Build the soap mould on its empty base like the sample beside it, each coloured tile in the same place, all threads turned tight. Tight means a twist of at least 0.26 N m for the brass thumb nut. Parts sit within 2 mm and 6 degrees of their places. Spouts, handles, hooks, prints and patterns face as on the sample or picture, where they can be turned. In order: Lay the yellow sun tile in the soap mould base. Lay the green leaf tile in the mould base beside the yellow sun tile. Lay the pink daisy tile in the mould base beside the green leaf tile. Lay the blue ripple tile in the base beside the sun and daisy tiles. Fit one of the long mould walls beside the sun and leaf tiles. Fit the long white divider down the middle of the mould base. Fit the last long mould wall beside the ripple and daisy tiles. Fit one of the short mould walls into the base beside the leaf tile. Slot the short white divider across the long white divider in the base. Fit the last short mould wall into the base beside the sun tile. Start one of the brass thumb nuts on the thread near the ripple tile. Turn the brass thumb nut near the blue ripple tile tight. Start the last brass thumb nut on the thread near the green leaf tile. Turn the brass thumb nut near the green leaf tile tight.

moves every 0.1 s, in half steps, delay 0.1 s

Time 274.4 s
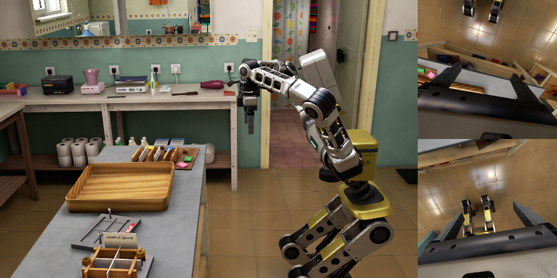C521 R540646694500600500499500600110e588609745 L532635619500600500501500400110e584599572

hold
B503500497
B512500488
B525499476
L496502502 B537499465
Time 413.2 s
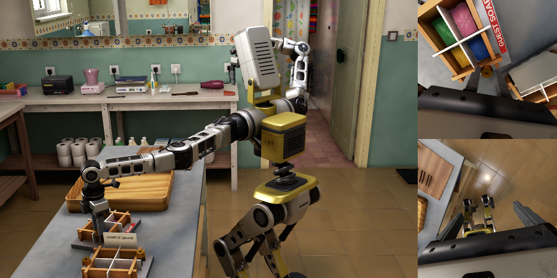C521 R537624762500600500576500566110e607588759 L402696547500600500562500422030e469642574

L499500501500398500500e500504497
L500500500500392500500
L499500501500392500500
L501500499500390500500e501502499
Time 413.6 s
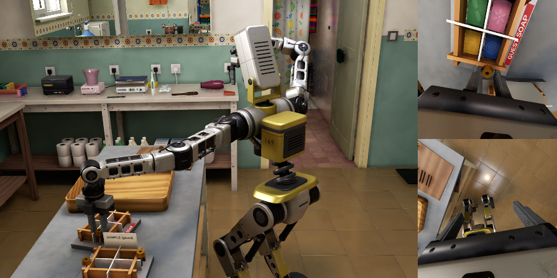C521 R537624762500600500576500566110e607588759 L402696547500600500598500482030e469642574

L500500500500390500500
L500500500500390500500
L499500501500390500500e501502499
L500500500500390500500
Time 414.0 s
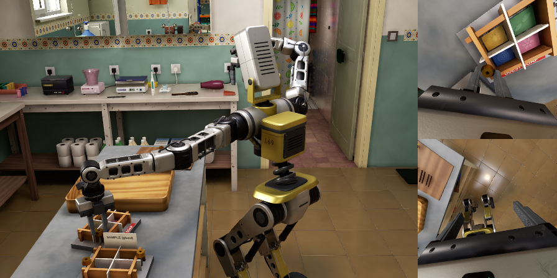C521 R537624762500600500576500566110e607588759 L402696547500600500580500560030e469642575

L500500500500390500500
L500500500500392500500e501502499
L500500500500392500500
L500500500500390500500
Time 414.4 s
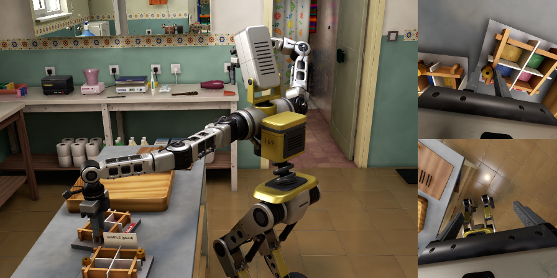C521 R537624762500600500576500566110e607588759 L402696547500600500512500599030e469642574

Re500498500 L500500500500390500500e501504499
L500500500500390500500
L500500500500390500500
L500500500499390499500
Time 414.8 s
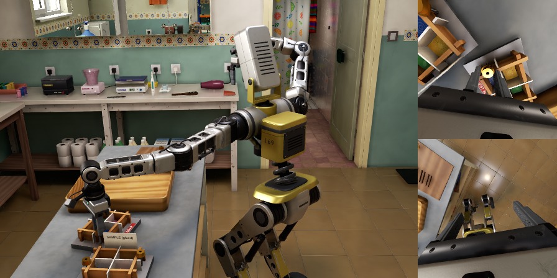C521 R537624762500600500576500566110e607588759 L402696547500600500428500569030e469642574

L500500500499390499500e499502499
L500500500500390500500
L500500500500390500500
Re500498500 L500500500500390500500e500504500
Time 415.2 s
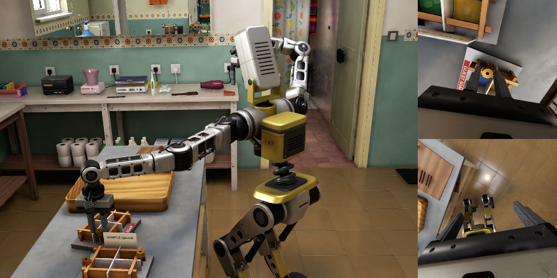C521 R537624762500600500576500566110e607588759 L402696547500600500400500505030e469643574

L499500501500390500500
L500500500500390500500
L501500499500392500500
Re500498500 L500500500500392500500e500504500
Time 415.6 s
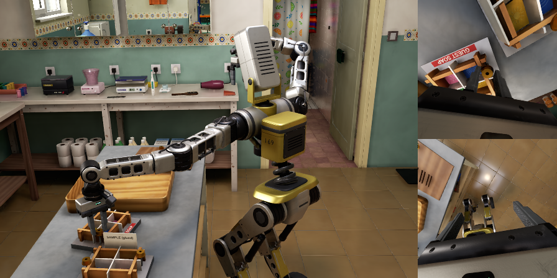C521 R537624762500600500576500566110e607588759 L402696547500600500429500430030e469643574

L500500500500394500500
L499500501500416500500
L500500500500446500500
L500500500500472500500
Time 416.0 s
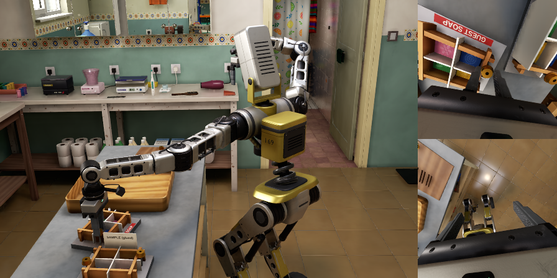C521 R537624762500600500576500566110e607587759 L402696547500600500494500400030e469643574

hold
hold
L500500500500502500486
hold
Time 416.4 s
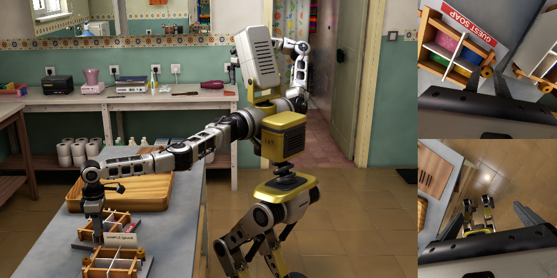C521 R537624762500600500576500566110e607588759 L402696547500600500507500400030e469643574

L501500499500500500500
hold
L500500500500504500492
L500500500500530500500
L500500500500560500500
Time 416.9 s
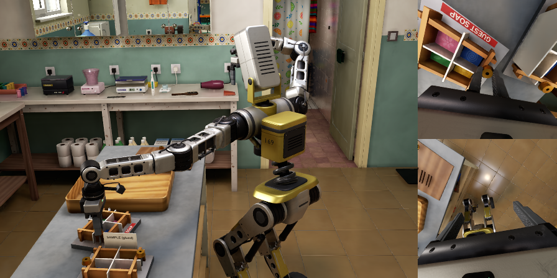C521 R537624762500600500576500566110e607588759 L402696547500600500505500400022e469643574

L500500500500584500500e499502501
L500500500500600500500
L500500500500608500500
Re500498500 L500500500500610500500e500502500
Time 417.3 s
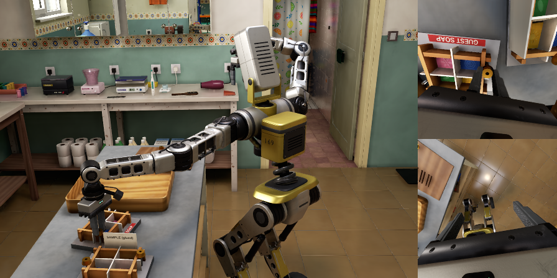C521 R537624762500600500576500566110e607588759 L402696547500600500441500419022e469642574

L500500500500610500500
L500500500500610500500
L500500500500610500500
L500500500500610500500e501502499
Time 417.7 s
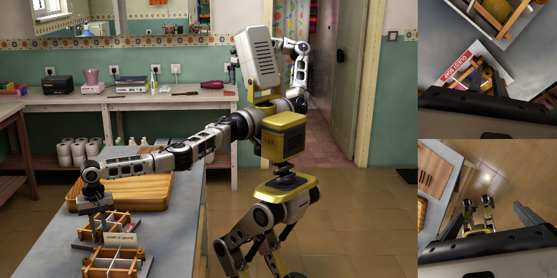C521 R537624762500600500576500566110e607588759 L402696547500600500402500478022e469642574

L500500500500610500500
L500500500500610500500
L501500499500610500500
Re500498500 L501500499500610500500e500504500
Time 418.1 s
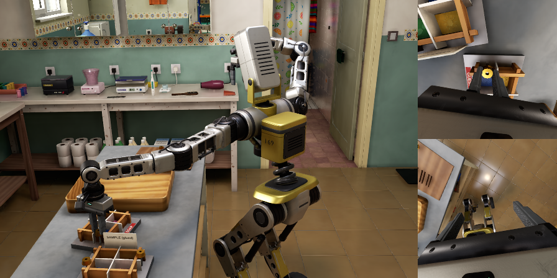C521 R537624762500600500576500566110e607588759 L402696547500600500417500556022e469642574

L501500499500610500500
L501500499500610500500
L501500499500610500500
L501500499500610500500
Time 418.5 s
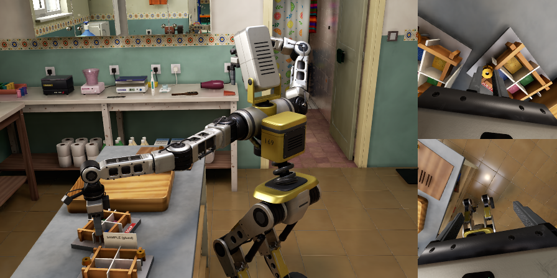C521 R537624762500600500576500566110e607588759 L402696547500600500485500599022e469642574

Re500498500 L501500499500610500500e500504500
L501500499500610500500
L501500499500610500500
L501500499500610500500
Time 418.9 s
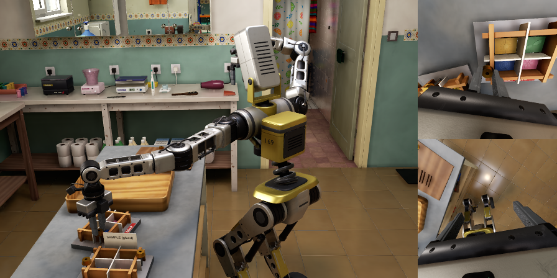C521 R537624762500600500576500566110e607587759 L402697547500600500562500578022e469642574

L501500499500610500500e501502499
L501500499500610500500
L501500499500608500500
L501500499500608500500
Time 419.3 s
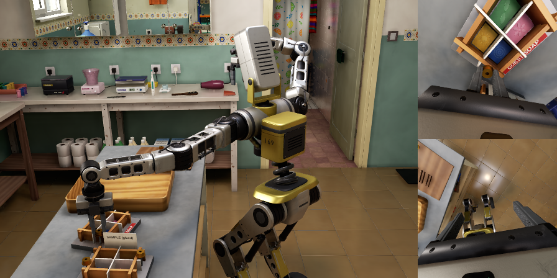C521 R537624762500600500576500566110e607588758 L402697547500600500600500507022e469642574

L501500499500610500500e501502499
L501500499500606500500
L501500499500582500500
L501500499500556500500
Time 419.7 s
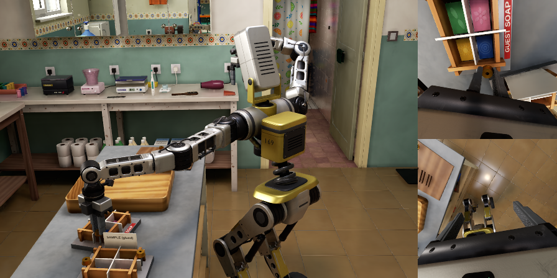C521 R537624762500600500576500566110e607588758 L402697547500600500575500433022e469642574

L501500499500528500500
hold
hold
L501500499500500500510
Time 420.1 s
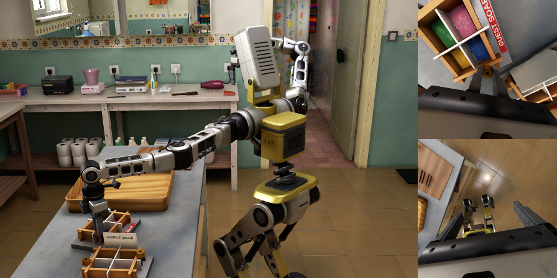C521 R537624762500600500576500566110e607588758 L402697547500600500555500416022e469642574

L501500499500500500507
L500500500500494500500
L499500501500472500500
L499500501500444500500e499504499
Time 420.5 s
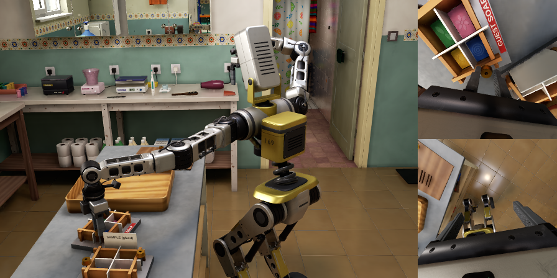C521 R537624762500600500576500566110e607588758 L403697547500600500556500417029e469642574

L499500501500418500500
L499500501500404500500
L500500500500398500500e501502499
L500498500500396500500
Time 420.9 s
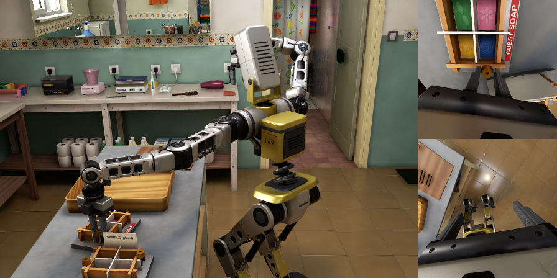C521 R537624762500600500576500566110e607587759 L402697547500600500591500459029e469642574

L500500500500394500500
L500500500500394500500e501502499
L500500500500396500500
L500500500500396500500
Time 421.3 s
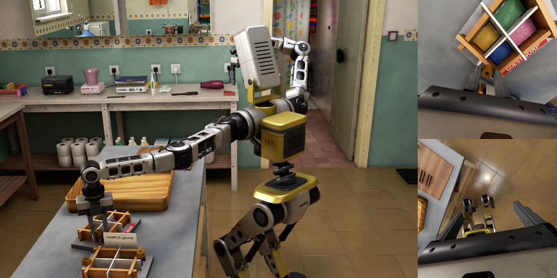C521 R537624762500600500576500566110e607588758 L402697547500600500593500536029e469642574

Re500498500 L500500500500396500500e500504500
L500500500500396500500
L500500500500396500500
L500500500499394499500
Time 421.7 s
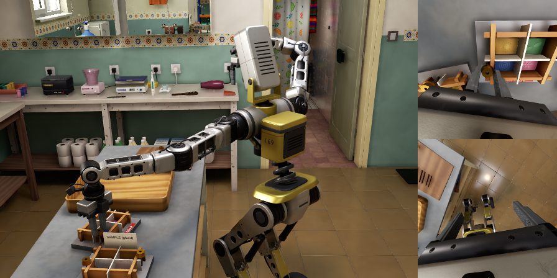C521 R537624762500600500575500566110e607587758 L402697547500600501542499591029e469643574

L500500500499394499500e500502500
L499500501500396500500
L500500500499396501500
L500500500500396500500
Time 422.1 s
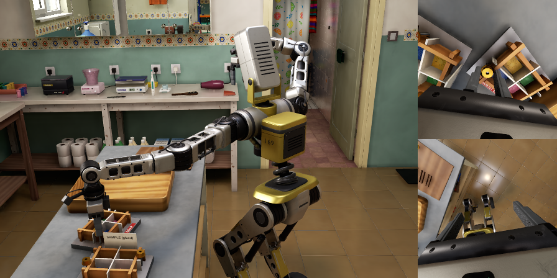C521 R537624762500600500576500566110e607588758 L402697547500600500465500594029e469643575

Re500498500 L500500500500396500500e499506501
L500500500500394500500
L500500500500394500500
L501500499500396500500
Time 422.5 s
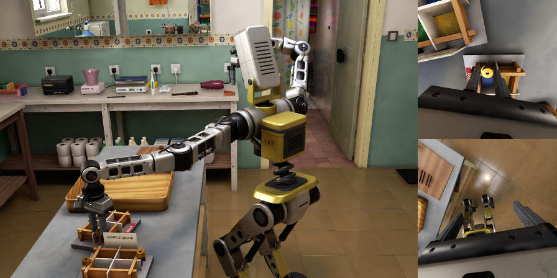C521 R537624762500600500575500566110e607587758 L402697547500600500409500542029e469643574

L500500500500396500500
Re500498500 L500500500500396500500e499506501
L499500501500396500500
L499500501500394500500
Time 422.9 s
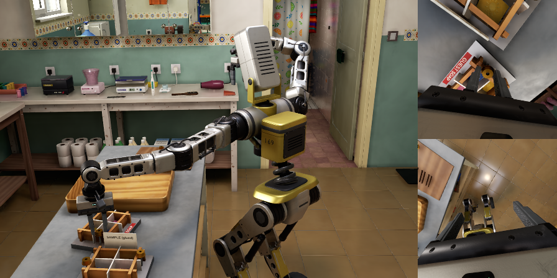C521 R537624762500600500576500566110e607587758 L403696547500600500406500466029e469643574

L500500500500394500500
L500500500500400500500
Re501500501 L500500500500422500500e499506501
L500500500500448500500
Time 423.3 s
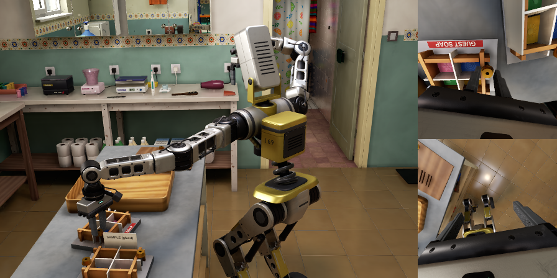C521 R537624762500600500576500566110e607587758 L402697547500600500457500410029e469642574

L500500500500474500500
hold
hold
L500500500500500500486
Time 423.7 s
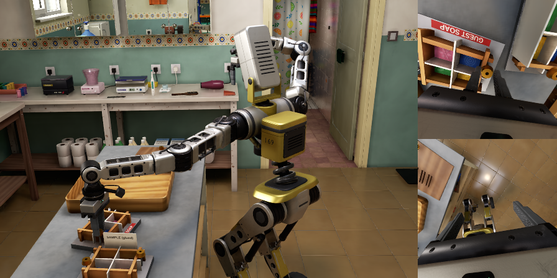C521 R537624762500600500576500566110e607587759 L402697547500600500480500402029e469643574

hold
hold
hold
L500500500500504500492
L500500500500528500500
